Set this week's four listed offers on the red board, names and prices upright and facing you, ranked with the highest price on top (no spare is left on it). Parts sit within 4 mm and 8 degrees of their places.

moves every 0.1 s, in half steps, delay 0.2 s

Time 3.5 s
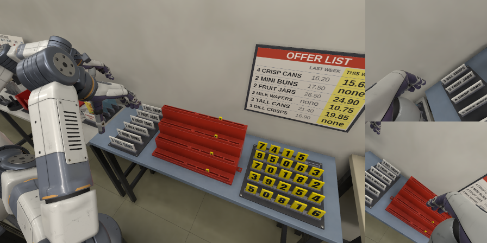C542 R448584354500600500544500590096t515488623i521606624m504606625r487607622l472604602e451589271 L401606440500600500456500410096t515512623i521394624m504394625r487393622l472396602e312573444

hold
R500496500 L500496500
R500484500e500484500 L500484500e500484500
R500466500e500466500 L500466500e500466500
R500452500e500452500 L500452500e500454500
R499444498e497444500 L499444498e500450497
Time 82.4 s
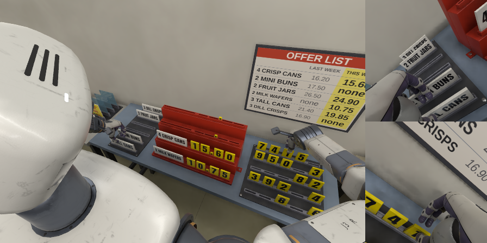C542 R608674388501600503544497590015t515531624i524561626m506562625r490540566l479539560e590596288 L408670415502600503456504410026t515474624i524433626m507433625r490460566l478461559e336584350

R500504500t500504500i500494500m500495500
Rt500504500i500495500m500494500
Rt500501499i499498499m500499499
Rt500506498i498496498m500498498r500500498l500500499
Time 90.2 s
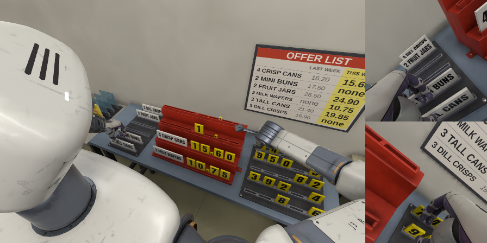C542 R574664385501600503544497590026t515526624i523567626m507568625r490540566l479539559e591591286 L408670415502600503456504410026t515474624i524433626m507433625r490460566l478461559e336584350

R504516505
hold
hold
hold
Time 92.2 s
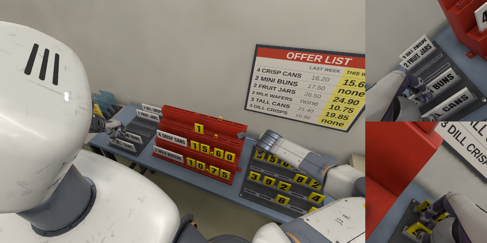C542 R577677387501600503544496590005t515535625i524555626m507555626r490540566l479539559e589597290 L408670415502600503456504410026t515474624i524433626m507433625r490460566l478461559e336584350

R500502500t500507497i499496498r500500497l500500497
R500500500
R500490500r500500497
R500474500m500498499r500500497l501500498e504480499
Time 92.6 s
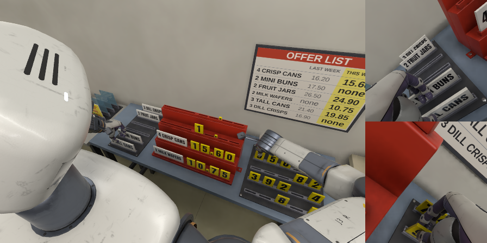C542 R577677387501600503544496590003t515535625i524553626m506553625r490540565l479539559e589597290 L408670415502600503456504410026t515474624i524433626m507433625r490460566l478461559e336584350

R500450500
R499432498t501505499r500501497l500501498
R492420496
R479418494
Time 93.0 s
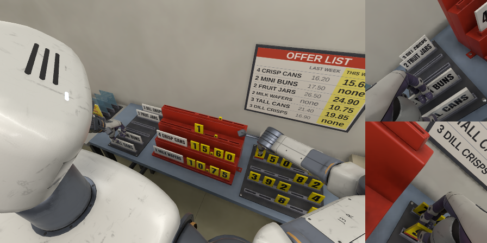C542 R577671387501600503544496589002t515536624i524553626m506554625r490540562l479539556e590594289 L408670415502600503456504410026t515474624i524433626m507433625r490460566l478461559e336584350

R460416487
R442416481t501506498r500501499l500500499
R431418480
R423422487
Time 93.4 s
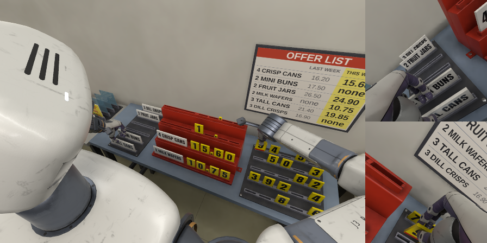C542 R572654386501600504544496589003t515536624i524553626m506554625r490541560l478540554e592587287 L408670415502600503456504410026t515474624i524433626m507433625r490460566l478461559e336584350

R412438504500500500500
R403456519e473476565
R399470533e465478577
R399480539
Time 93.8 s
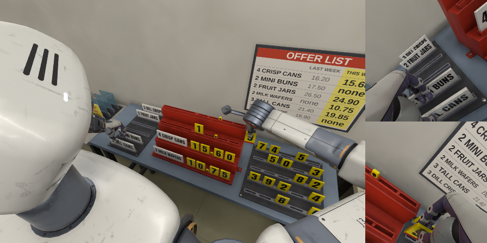C542 R556638383502600504545496589003t515536624i524553626m506554625r490541559l478540553e591581290 L408670415502600503456504410026t515474624i524433626m507433625r490460566l478461559e336584350

R397490540502500499500
R399496539
R411510534
R431522527
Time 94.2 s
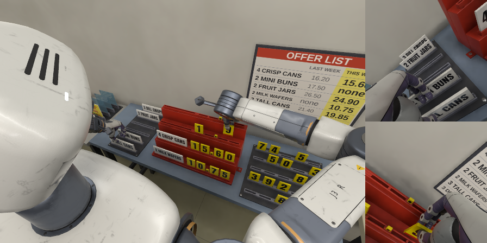C542 R535634391502600504545495589003t515536624i524553626m506554625r490541559l478540553e582578307 L408670415502600503456504410026t515474624i524433626m507433625r490460566l478461559e336584350

R457528518
R481524508
R494514502
hold
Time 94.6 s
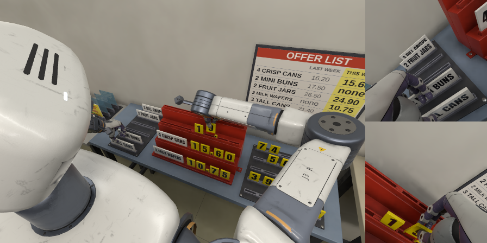C542 R520637397502600505545495589003t515536624i524553626m506554625r490541559l478540553e572580319 L408670415502600503456504410026t515474624i524433626m507433625r490460566l478461559e336584350

hold
hold
R501500502498506501500
R503502503498512501500
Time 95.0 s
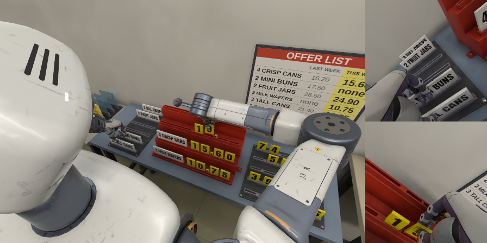C542 R519639397502600505545495589003t515536624i524553626m506554625r490541559l478540553e572581320 L408670415502600503456504410026t515474624i524433626m507433625r490460566l478461559e336584350

hold
R500504500
R500506500
R500510500
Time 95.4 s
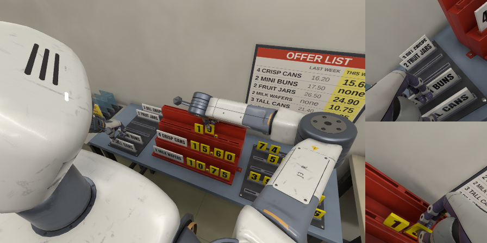C542 R520639397502600504549495587003t515536624i524553626m506554625r490541559l478540553e571581321 L408670415502600503456504410026t515474624i524433626m507433625r490460566l478461559e336584350

R500514500
R500516500
R500514500
R500510500
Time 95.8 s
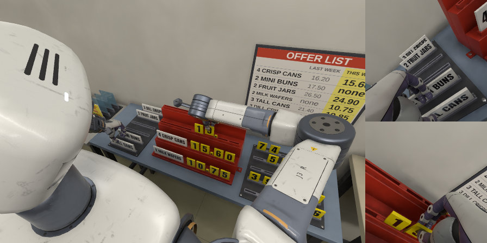C542 R520642397502600504549496587003t515536624i524553626m506554625r490541559l478540553e570582321 L408670415502600503456504410026t515474624i524433626m507433625r490460566l478461559e336584350

R500506500
hold
hold
hold
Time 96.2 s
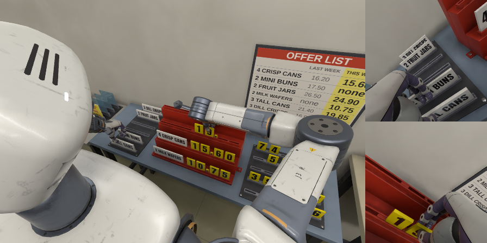C542 R520644397502600504549495587002t515536624i524553626m506554625r490541559l478540553e570583321 L408670415502600503456504410026t515474624i524433626m507433625r490460566l478461559e336584350

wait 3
R500502500
hold
hold
R499500498t501503499i499498499m500499499
R500498497t500499500i500499500m500499500
R499492496t500498500i500502500m500502500
R499484496t500496500i500505500m500505500
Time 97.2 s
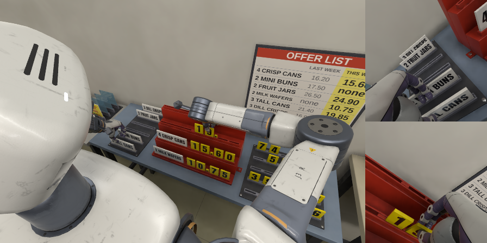C542 R519644397502600504549496587003t515536624i524553626m506554625r490541559l478540553e570583321 L408670415502600503456504410026t515474624i524433626m507433625r490460566l478461559e336584350

R501472492t500490500i500517501m500512500r500500502l500500501
R505464485t500490500i500513499m500512500r500498503l500500502
R525474468t500495500i500509499m500508500r500498503
R549494450i500502499r500498503
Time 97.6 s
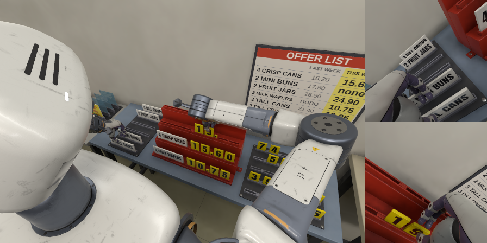C542 R520640396502600504549495587018t515529624i524563627m506562625r490541560l478540554e571582320 L408670415502600503456504410026t515474624i524433626m507433625r490460566l478461559e336584350

R568514435r500500502l500500502
R577528427498498501500r500500502
R580536424r500500502
R579540423499496498500r500501502l501499503
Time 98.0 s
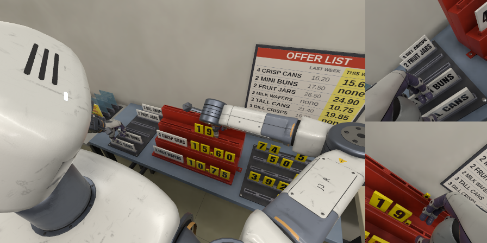C542 R530639385502600504549495587026t515526624i524568625m506567625r490539563l478540556e580580310 L408670415502600503456504410026t515474624i524433626m507433625r490460566l478461559e336584350

R576540425
R574542427498498501500l500500501
R576542425498498501500l500500501
R577542424
